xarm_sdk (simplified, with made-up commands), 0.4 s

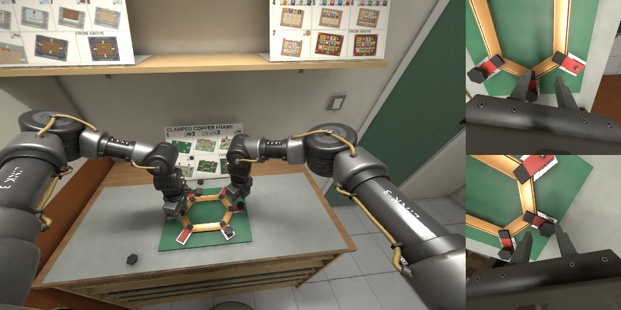R 522 21 98, 0 0 -100, 77 -64 0, 43. L 442 245 98, 0 0 -100, -100 8 0, 44. Base. Camera 135 7 690, 75 8 -65, 10 -99 0
right.set_servo_cartesian([522.4, 21.2, 98.1, -179.9, -0.2, 50.4])
right.set_gripper_position(330)
left.set_servo_cartesian([441.8, 244.7, 97.6, 179.9, 0.2, -94.4])
left.set_gripper_position(340)
base.move(0.0, 0.0, 0.0)

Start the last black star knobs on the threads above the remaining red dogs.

right.set_servo_cartesian([522.4, 24.0, 97.8, -179.9, -0.2, 50.4])
left.set_servo_cartesian([440.9, 246.2, 97.4, 179.9, 0.1, -94.4])
base.move(0.0, 0.0, 8.5)
